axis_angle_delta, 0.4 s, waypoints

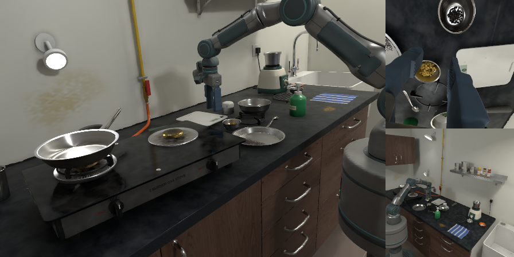R 712 86 114, 9 -2 -100, 95 -31 9, 50. Base. Camera -131 975 435, 70 -64 -32, -69 -72 -9

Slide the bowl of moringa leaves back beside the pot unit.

position: 2.5 -10.3 -1.4; rotation: 0.21 0.64 -0.74 1.1
base: 0.0 0.0 0.0
